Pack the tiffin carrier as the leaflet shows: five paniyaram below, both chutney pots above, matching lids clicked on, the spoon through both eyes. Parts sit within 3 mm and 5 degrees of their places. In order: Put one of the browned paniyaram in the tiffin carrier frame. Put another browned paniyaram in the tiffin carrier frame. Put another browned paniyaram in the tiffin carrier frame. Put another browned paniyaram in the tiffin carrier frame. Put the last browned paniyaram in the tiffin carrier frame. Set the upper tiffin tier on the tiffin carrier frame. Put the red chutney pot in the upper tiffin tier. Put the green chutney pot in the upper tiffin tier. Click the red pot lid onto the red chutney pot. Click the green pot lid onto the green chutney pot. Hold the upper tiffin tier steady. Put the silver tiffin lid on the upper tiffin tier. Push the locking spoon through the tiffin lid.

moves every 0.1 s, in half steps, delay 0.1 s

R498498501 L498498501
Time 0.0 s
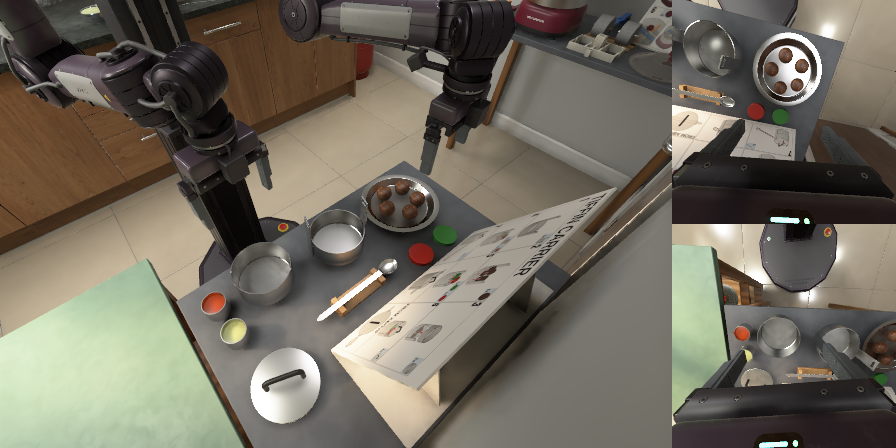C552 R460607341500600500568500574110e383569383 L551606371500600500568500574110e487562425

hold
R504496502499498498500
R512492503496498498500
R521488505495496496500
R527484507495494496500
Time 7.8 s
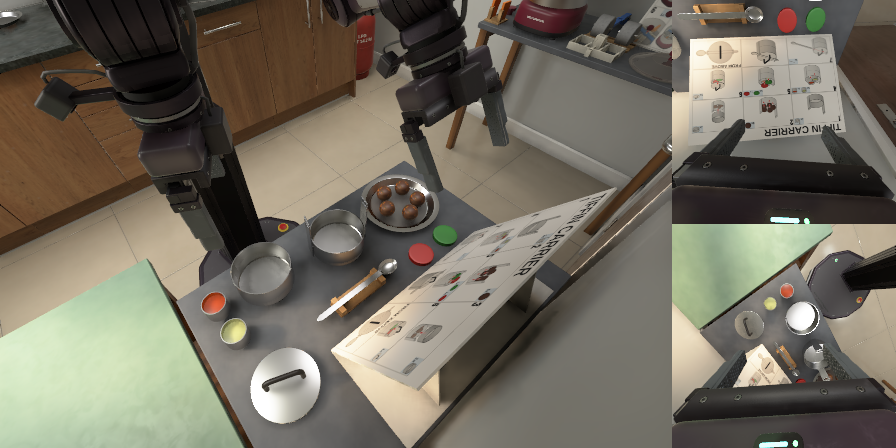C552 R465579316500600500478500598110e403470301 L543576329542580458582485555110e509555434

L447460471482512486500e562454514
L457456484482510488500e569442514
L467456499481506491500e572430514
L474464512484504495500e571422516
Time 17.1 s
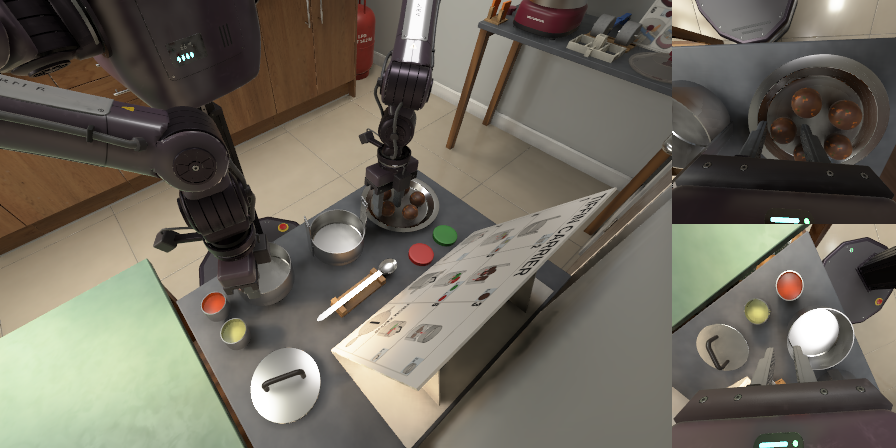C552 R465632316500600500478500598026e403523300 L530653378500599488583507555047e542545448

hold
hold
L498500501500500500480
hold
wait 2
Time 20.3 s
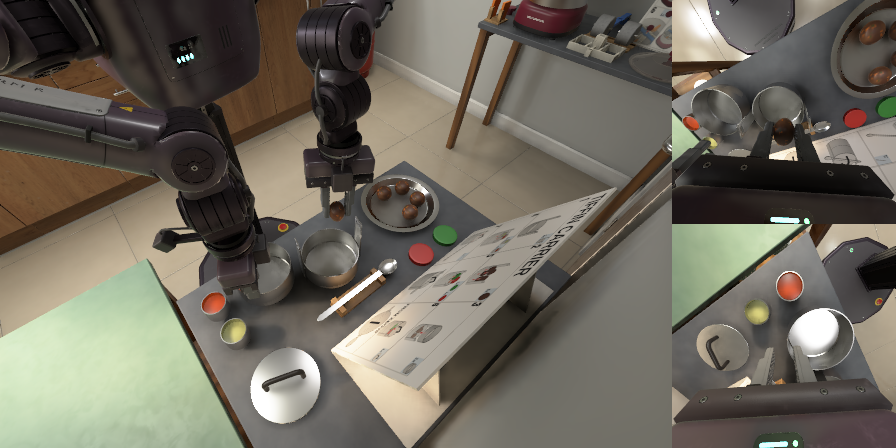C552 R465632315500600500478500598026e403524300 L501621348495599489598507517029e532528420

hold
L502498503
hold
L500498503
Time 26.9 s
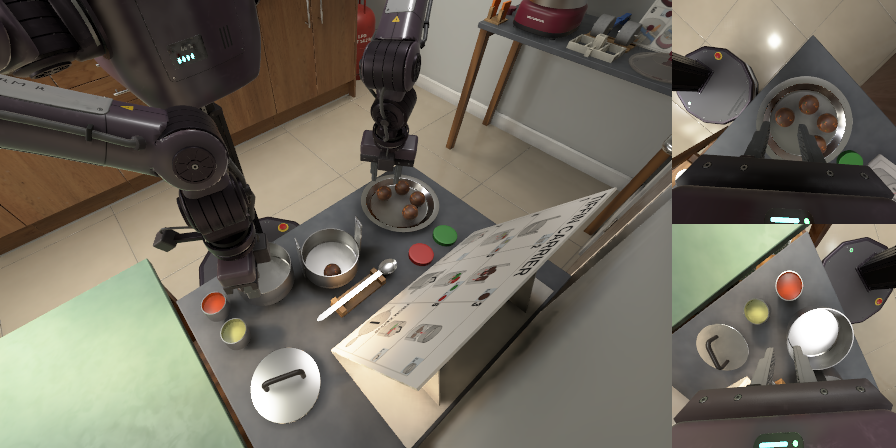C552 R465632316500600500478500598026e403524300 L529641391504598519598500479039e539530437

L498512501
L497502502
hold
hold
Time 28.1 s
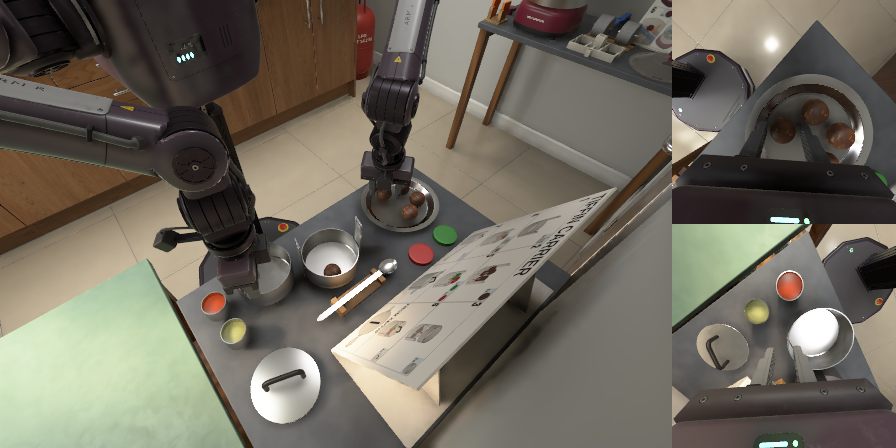C552 R465632316500600500478500598026e403523300 L529653391505598520598499478047e540540433

L498498501
hold
L500500503500500500480
hold
L498498501
hold
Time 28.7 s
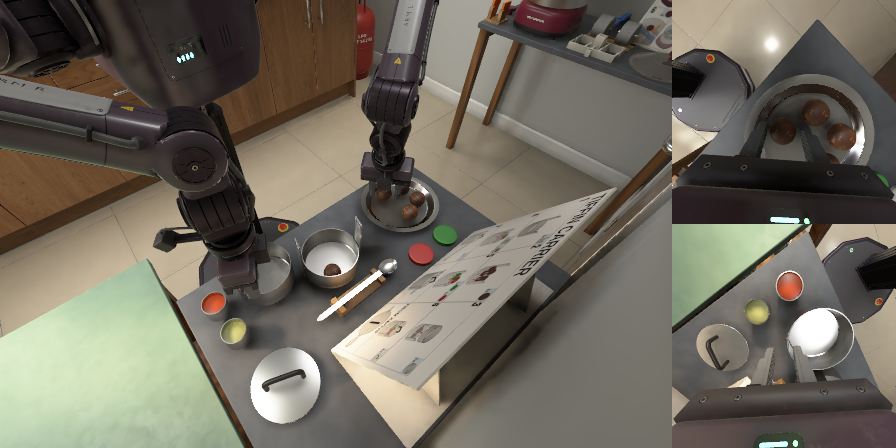C552 R465632316500600500478500598026e403523300 L529653391505598520598499478040e540540433

hold
hold
hold
hold
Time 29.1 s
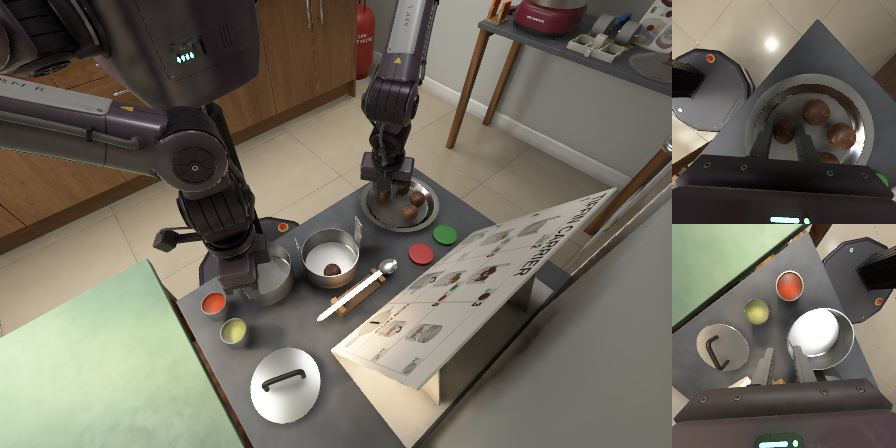C552 R465632316500600500478500598026e403523300 L529653391505598520598499478030e540540433

hold
L498488501
L498472501
L497442500500504500500
L494414495500510500500
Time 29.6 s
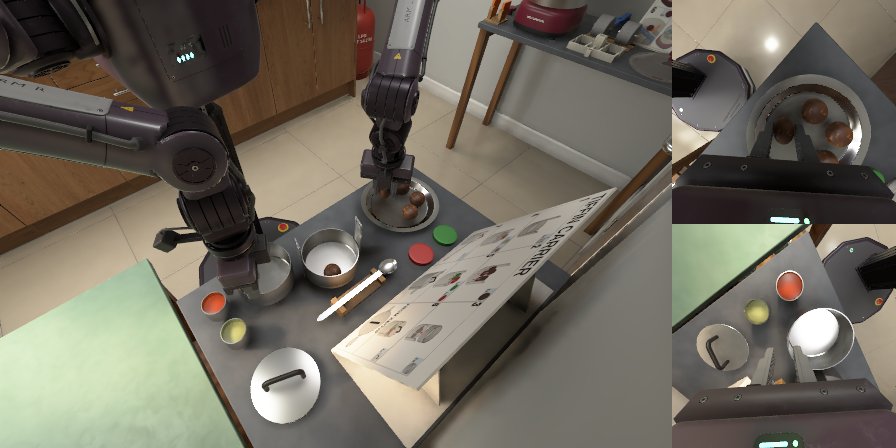C552 R465632315500600500478500598026e403523300 L529649391505598520597499478029e540536435

L485406483500514500500e488446501
L476412470500514500500e481446484
L465428451500514500500e470442458
L454444437500516500500e462456434
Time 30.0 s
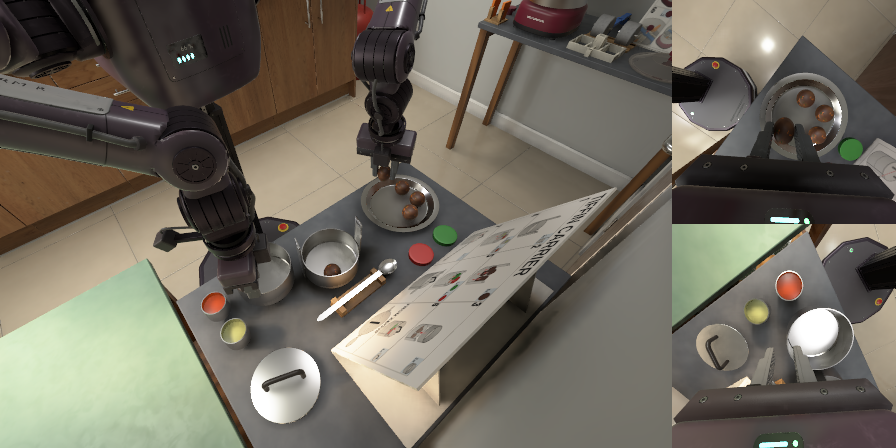C552 R465632316500600500478500598026e403524300 L525629385507598519595499468029e535523433

L449464426500516500500e462476427
L444480422500514500500e453482418
L443488421500514500500e443484415
L443492421500514500500e441494419
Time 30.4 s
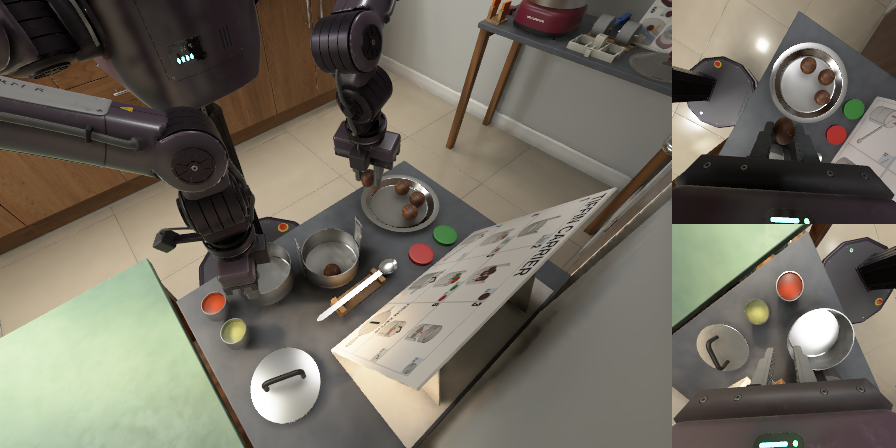C552 R465632315500600500478500598026e403524300 L514622368510598518590499457029e525518416

L444496422500514500500e443506425
L448496429498514501500e448510434
L462496451498510501500
L480496475
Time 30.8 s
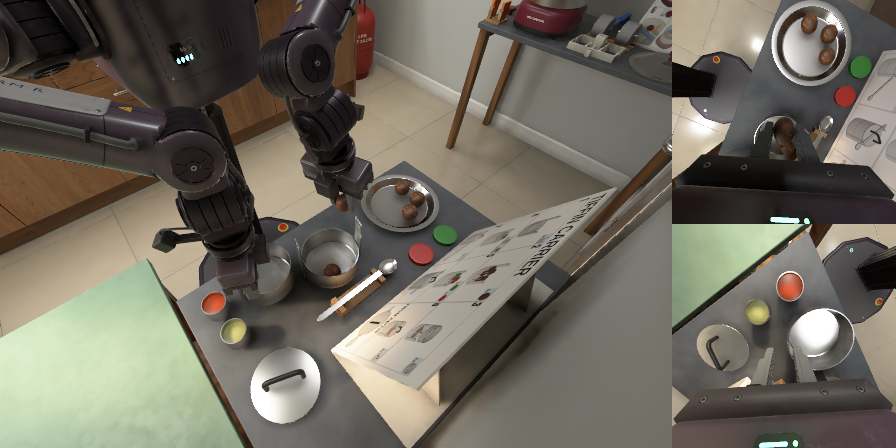C552 R464632315500600500478500598026e403523300 L502621351511598517585500448029e514519402

L494498495499502498500
hold
hold
L501498502498500501500
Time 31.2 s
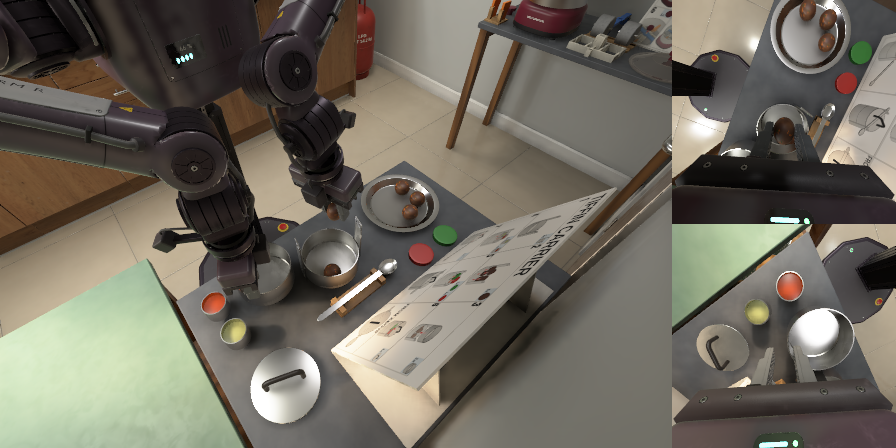C552 R465632316500600500478500598026e403523300 L500621349512598517584499446029e513519401

hold
hold
L500512503
L500530503
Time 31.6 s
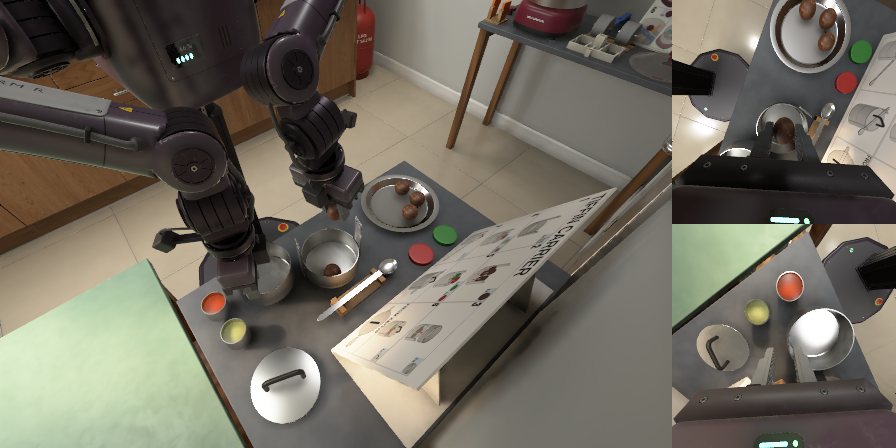C552 R464632315500600500478500598026e403523300 L501621349511598516584499446029e513520401

L501560504
L501586504
L501594504
L500588507e491552477
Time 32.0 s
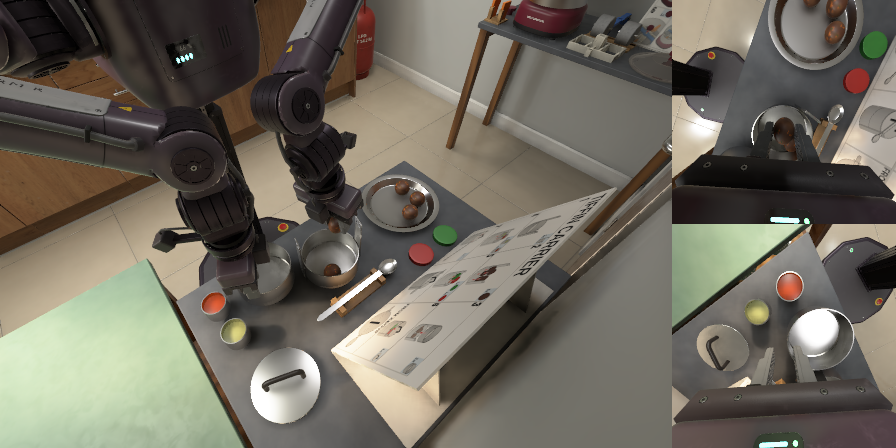C552 R465632315500600500478500598026e403523300 L501637349511598517584499446029e514531397

L500572507e493546483
L502554506e501548492
L502534506e506540498
L502518506e506524501
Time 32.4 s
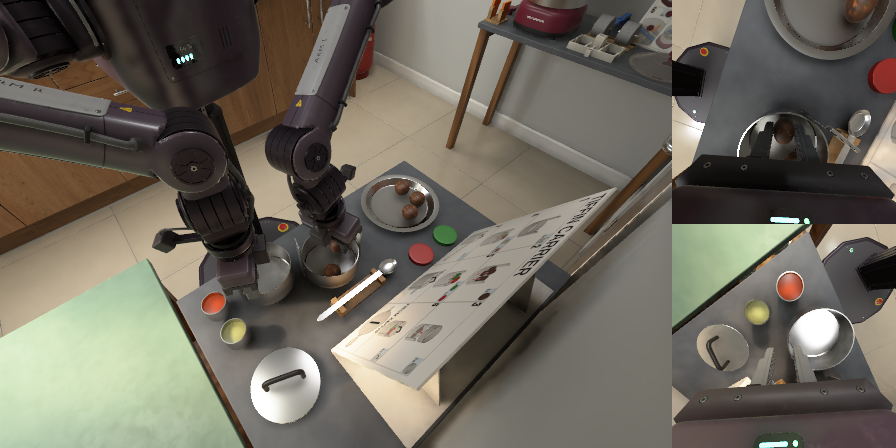C552 R464632315500600500478500598026e403524300 L501652350512598517584499446029e514540395

Le503514500
L500500503
hold
hold
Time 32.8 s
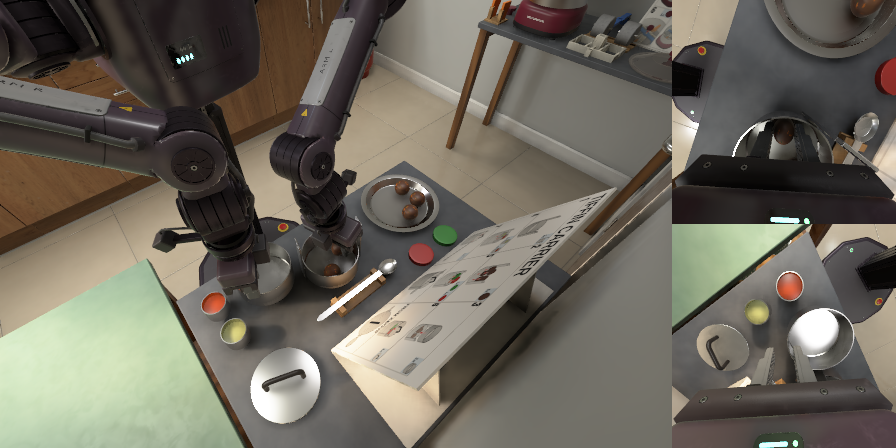C552 R465632315500600500478500598026e403524300 L501653350512598517584499446029e514541395

L500500503500500500510
hold
hold
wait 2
L500498503
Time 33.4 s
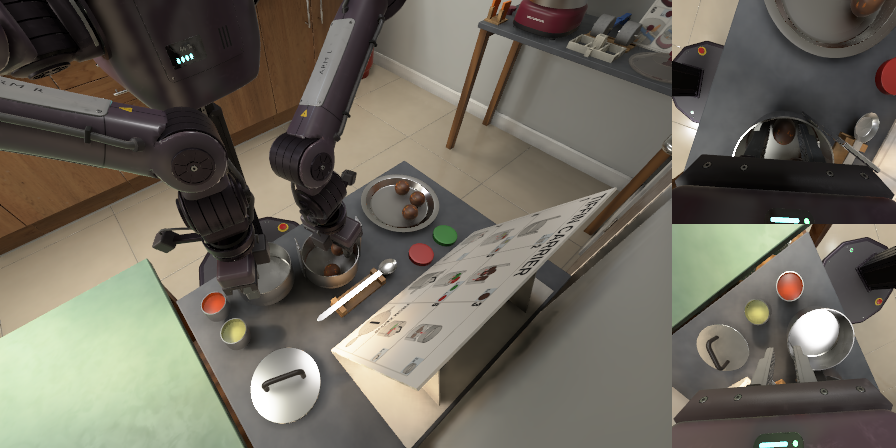C552 R465632315500600500478500598026e403524300 L501654350512598517584499446039e514541395

L500490503
L498480501
L497462500
L498438501
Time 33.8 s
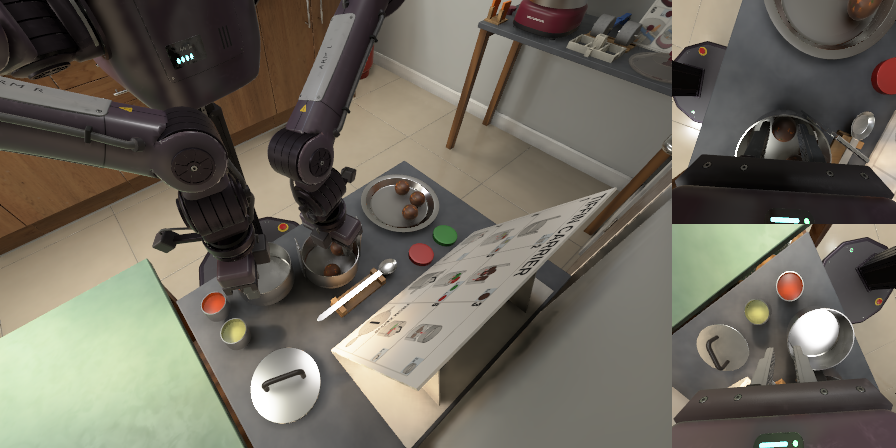C552 R465632315500600500478500598026e403524300 L501649350512598517584499446039e515539396

L500418503
L501404502e499440516
L504398505498506501500
L509400509494516505500
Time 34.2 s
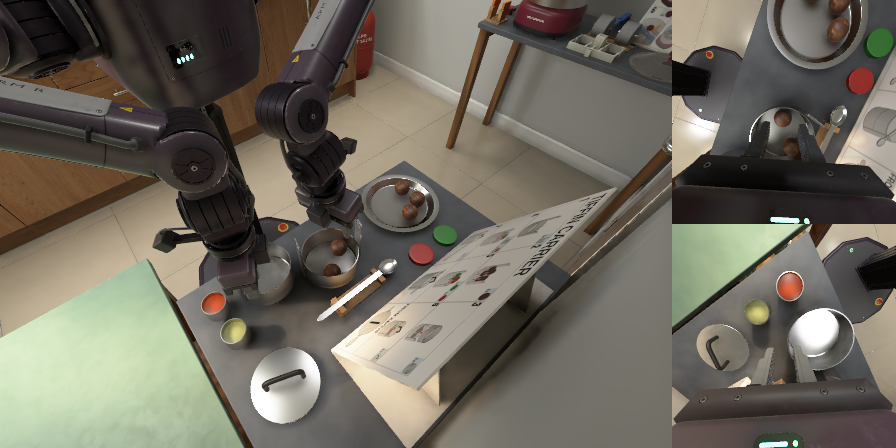C552 R464632315500600500478500598026e403524300 L501629350512598515583499445039e516526401

L528426522491524509500e529442561
L557466541490530510500e543460577
L570500553488532511500e556486588
L575520557488532514500e556504588
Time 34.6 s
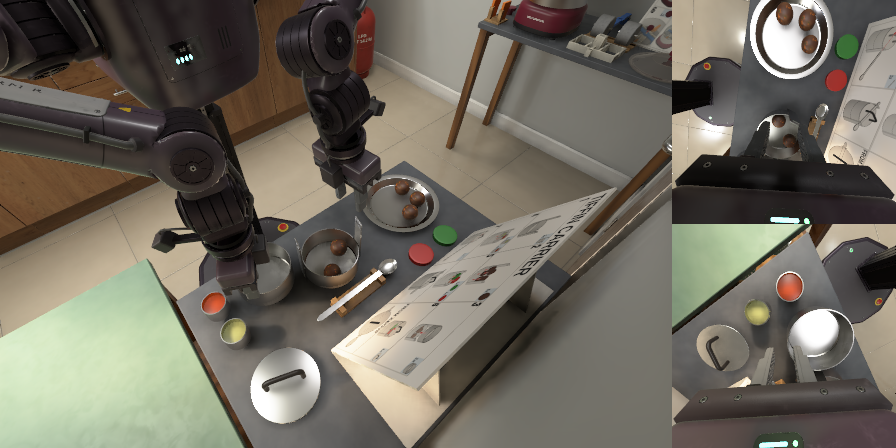C552 R464632315500600500478500598026e403524300 L512620357507600505570499428039e526517418

L574528555489532513500
L573530556489530513500e547528585
L570530556491530514500e548550586
L571530557492532513500e541562584
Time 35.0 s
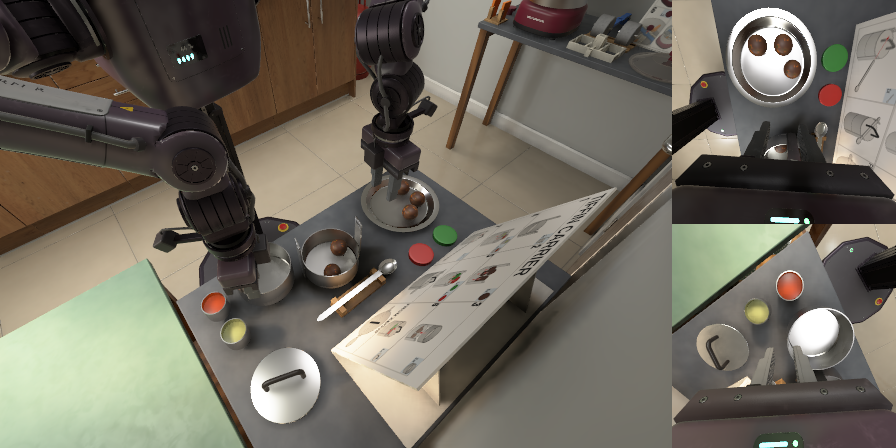C552 R465632315500600500478500598026e403524300 L528626369496600497550499414039e537523438

L574530558493532515500e530558575
L572530559493532515500e518546559
L566536554493532515500e510538535
L556548546496532515500e508542511
